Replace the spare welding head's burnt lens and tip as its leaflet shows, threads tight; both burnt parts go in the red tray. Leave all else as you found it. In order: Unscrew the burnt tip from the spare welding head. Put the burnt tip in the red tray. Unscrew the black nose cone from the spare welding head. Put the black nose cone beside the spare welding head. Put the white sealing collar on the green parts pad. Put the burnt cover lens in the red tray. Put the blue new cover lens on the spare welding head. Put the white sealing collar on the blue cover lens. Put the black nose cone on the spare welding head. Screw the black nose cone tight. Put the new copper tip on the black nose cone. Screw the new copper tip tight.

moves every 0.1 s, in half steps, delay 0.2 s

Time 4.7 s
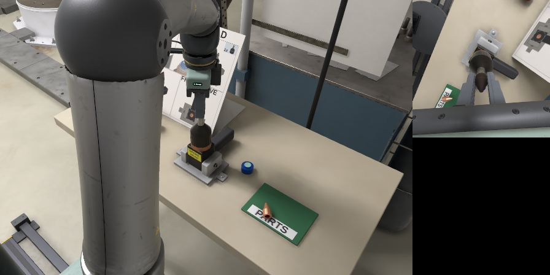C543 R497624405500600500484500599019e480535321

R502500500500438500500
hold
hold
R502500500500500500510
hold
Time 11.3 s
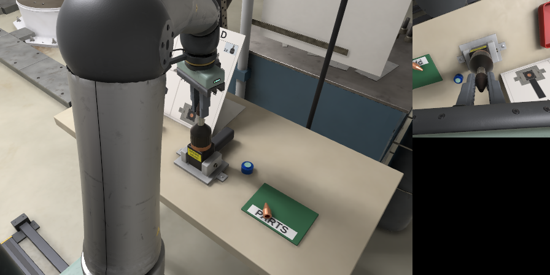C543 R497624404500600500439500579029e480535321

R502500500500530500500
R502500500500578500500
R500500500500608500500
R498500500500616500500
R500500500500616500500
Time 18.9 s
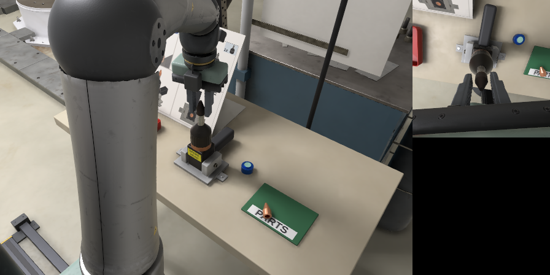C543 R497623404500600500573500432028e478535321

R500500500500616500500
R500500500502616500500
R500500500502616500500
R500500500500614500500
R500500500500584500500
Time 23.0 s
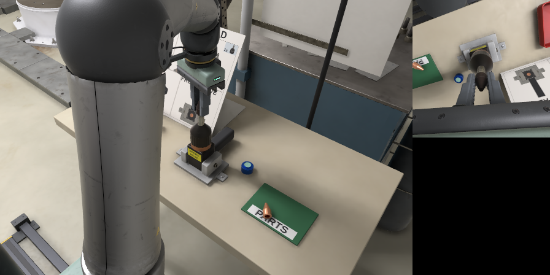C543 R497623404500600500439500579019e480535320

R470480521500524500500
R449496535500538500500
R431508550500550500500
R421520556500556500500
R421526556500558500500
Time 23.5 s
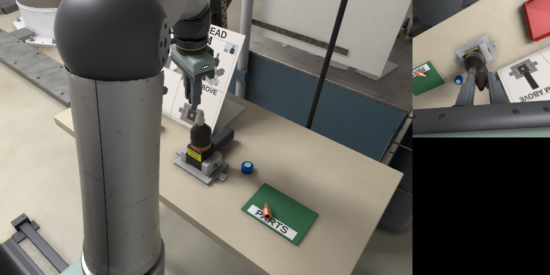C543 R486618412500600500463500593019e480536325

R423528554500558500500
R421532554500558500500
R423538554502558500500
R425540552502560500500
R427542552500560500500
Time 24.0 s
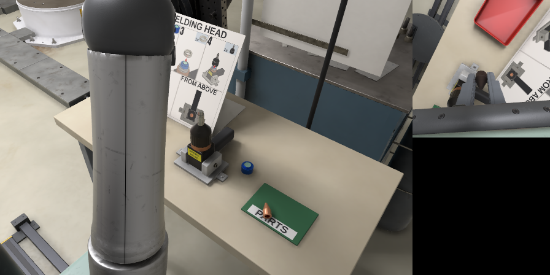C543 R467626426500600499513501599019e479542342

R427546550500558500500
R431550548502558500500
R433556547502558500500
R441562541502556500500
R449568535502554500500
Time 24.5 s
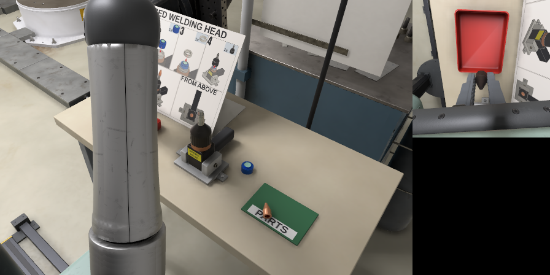C543 R445641442500600500568500573019e470553360

R465562525502546502500
R482550514500534502500
R494528504500520500500
R498512500
hold
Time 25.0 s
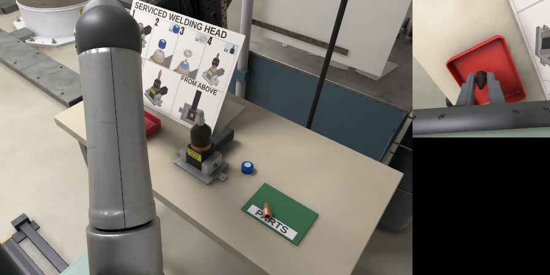C543 R437655448500600500590500544019e463561369

hold
R500502500
R502522502494500498500
R502542502488500494500
R500544502
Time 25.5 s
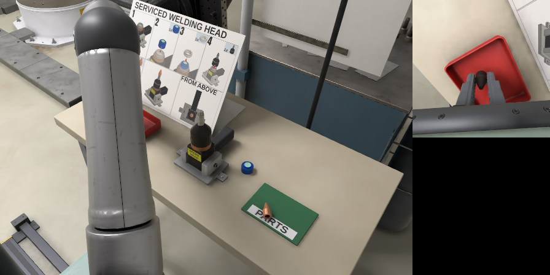C543 R437659448501600497591500542019e463562370

R500530500
R500514500500500500500
hold
R500500500
hold
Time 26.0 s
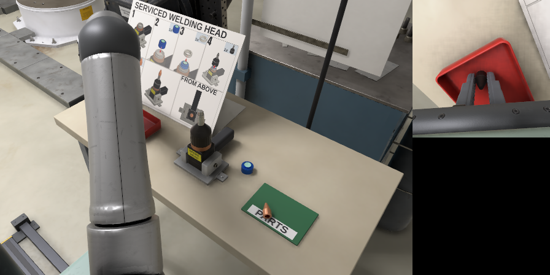C543 R437665448503600494591500542019e461567374

R500500500500500500540
R500500500500500500540
R500500500500500500535
hold
hold
hold
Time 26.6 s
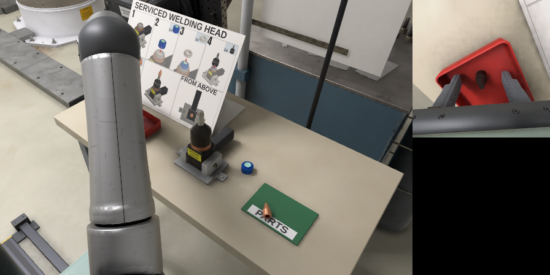C543 R437665448503600494591500542066e461567374

R500498500
R500480500
R500456500500506500500
R500428500500528500500
R504408498500554500500
R526406479502582500500
R551414461502600500500
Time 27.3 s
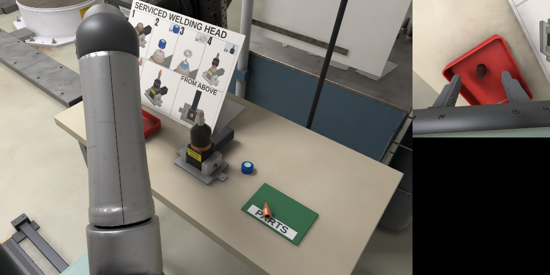C543 R437652448502600494596500528066e461562369

R567422453502608500500
R573434450502610500500
R577444446502610500500
R579452444500610498500
R581458444500610498500
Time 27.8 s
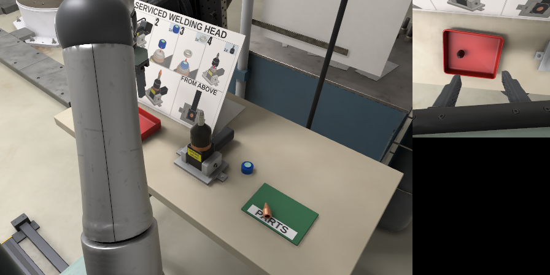C543 R455629435497600498569501428066e466546349

R583462442500610498500
R587468440498608498500
R587474440498610498500
R589478438498610496500
R587484438498606496500
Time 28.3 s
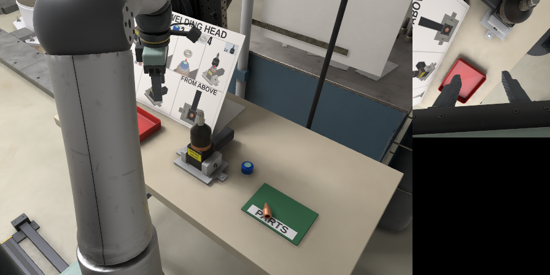C543 R476620420498600500481500402066e470537331

R579496446498594498500
R563508455498578498500
R537532473498548498500
R512556492500522500500
R500580502
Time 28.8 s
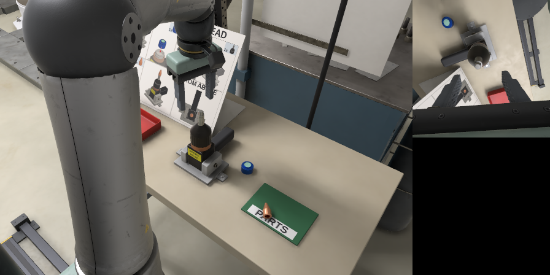C543 R496619405500600500412500452066e473535321

R498590500e489510540
R500578500
R500556500
R502528500
hold
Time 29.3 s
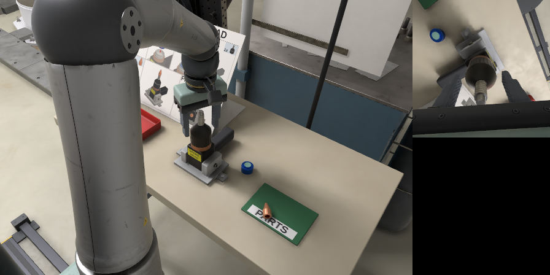C543 R497641404500600500410500457066e472537330

hold
hold
hold
R500500500500500500460
R500500500500500500460
R500500500500500500460
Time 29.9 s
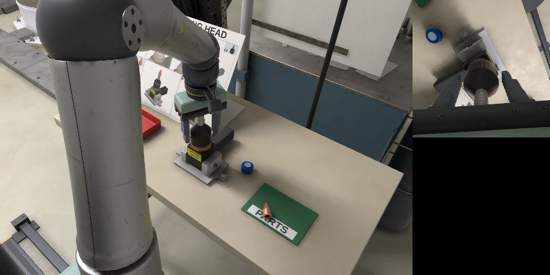C543 R497642404500600500410500457052e472537331

R498500500500500500490
R498500500500474500490
R500500500500426500490
R500500500500392500500
R498500500500382500500
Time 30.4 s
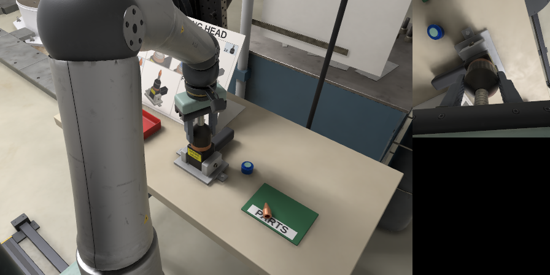C543 R497642404500600500423500436051e472537331

R498500500500384500500
R498500500500384500500
R498500498500384500500
R498500498500384500500
R498500498500384500500
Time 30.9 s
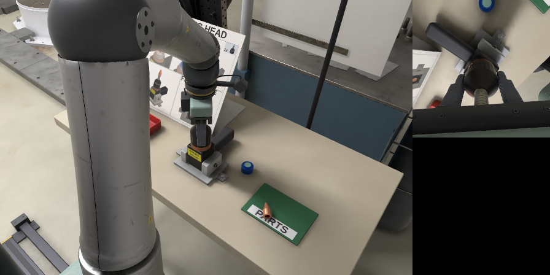C543 R497642405500600500536500407051e475537330

R498500498500384500500
R498500498500384500500
R498500498500384500500
R498500498500384500500
R500500498500384500500
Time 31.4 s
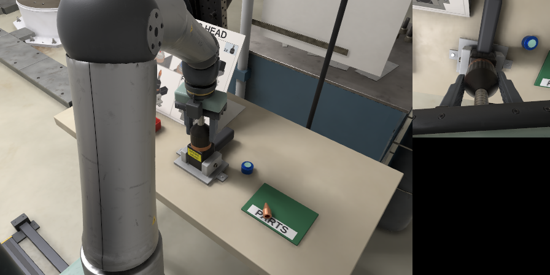C543 R497642405500600500600500492051e477537330

R500500498500384500500
R500500498500384500500
R500500498500384500500
R500500498500384500500
R500500498500384500500
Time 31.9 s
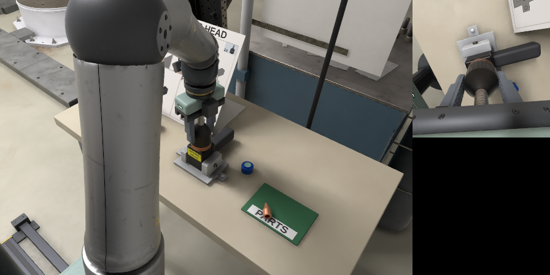C543 R497642405500600500551500586051e480537329

R502500498500384500500
R502500498500384500500e500500498
R502500498500384500500
R500500500500410500500
R500500500500460500500
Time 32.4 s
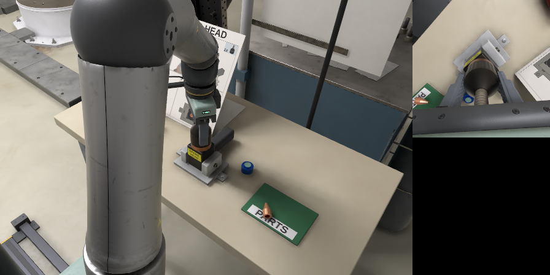C543 R497642404500600500447500585051e481537328

R500500500500490500500
hold
hold
R500500500500502500510
hold
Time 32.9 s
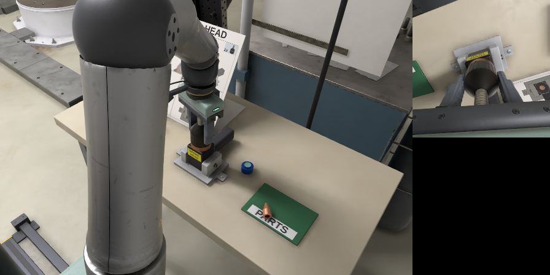C543 R497642404500600500439500579051e481537328

hold
hold
R500500500500526500500
R500500500500574500500
R500500500500606500500
R502500500500614500500
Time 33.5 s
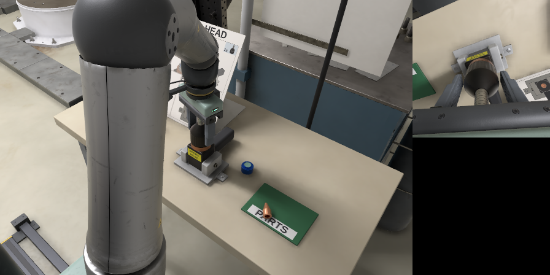C543 R497642404500600500453500588061e481537328

R500500500500616500500
R500500500500616500500
R500500500500616500500
R500500500500616500500
R500500500500616500500
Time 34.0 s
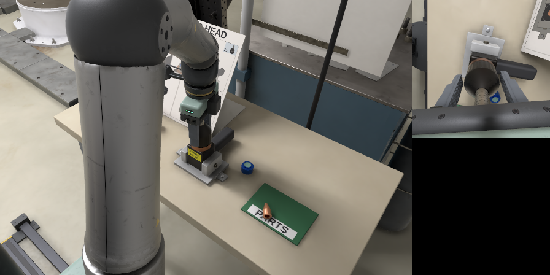C543 R497642404500600500567500575061e479537329

R500500500500616500500
R500500500500614500500
R500500500500614500500
R500500500500616500500
R500500500500616500500
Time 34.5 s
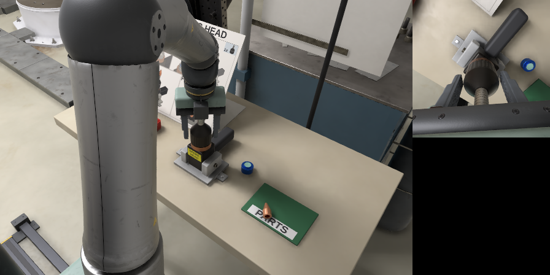C543 R497642404500600500596500473061e477537329

R500500500500616500500
R500500500502616500500
R500500500502616500500
R500500500500616500500e486500504
R500500500500616500500
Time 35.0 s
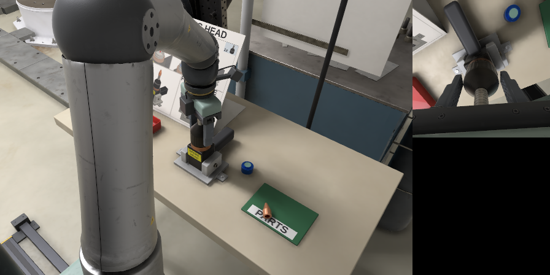C543 R497642404500600500528500404061e475537329

R498500500500616500500
R502500498500616500500
R500500500500616500500
R498500500500588500500
R500500500500540500500
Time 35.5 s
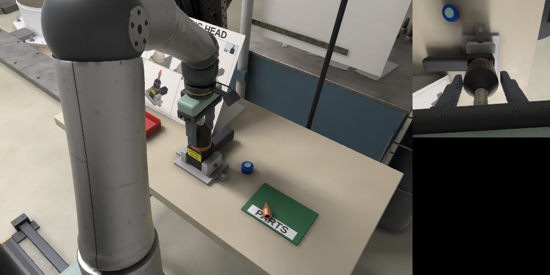C543 R497642404500600500419500442061e472537331

R502500500502510500500
hold
R500500500
R500500500500500500460
R500500500500500500460
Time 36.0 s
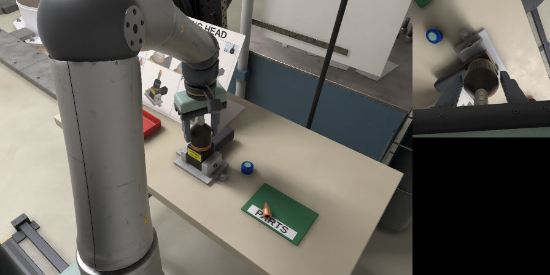C543 R497642404500600500409500458061e472537330

R500500500500500500460
R500500500500498500490
R500500500500472500490
R500500500500426500490
R498500500500394500500
